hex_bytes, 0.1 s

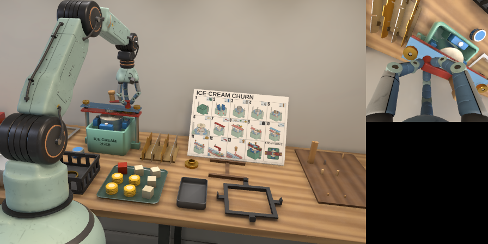R -214 456 1279, 0 100 0, -99 0 14, 17, tips 0 -15 146, 15 8 147, -15 8 146. Base. Camera 679, 2 39 92, 100 -5 0

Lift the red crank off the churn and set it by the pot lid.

8008007A5800800800FC7800800800800800800800800800800800800
